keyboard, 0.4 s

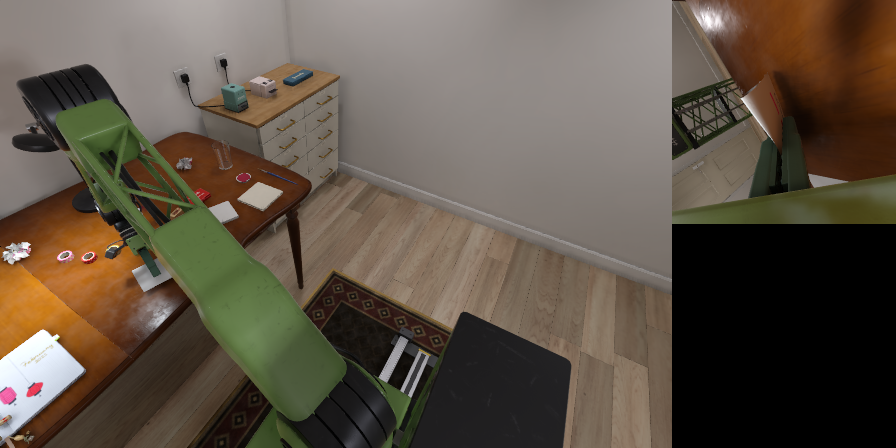R -546 827 612, 45 72 -53, -46 70 55, 2. Base. Camera 852, 0 70 72, 100 0 0

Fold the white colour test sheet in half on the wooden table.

> a11 f16 w12 x2
